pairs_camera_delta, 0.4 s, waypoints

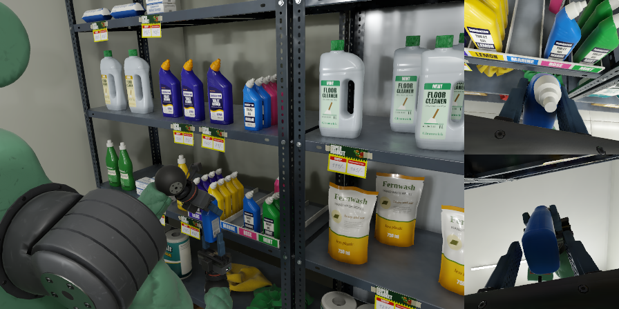R -62 252 1211, -6 -95 -29, -73 -16 66, 55. L -58 176 1202, 55 50 67, 70 17 -69, 37. Base. Camera 642, -6 -96 -29

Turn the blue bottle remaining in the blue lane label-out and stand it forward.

R: position x=-1 y=-13 z=-3 rotation rx=+0.0 ry=-0.3 rz=-0.1 | L: position x=+0 y=+0 z=+0 grip=-10 | base forward=-1 left=+0 turn_left=+0.0
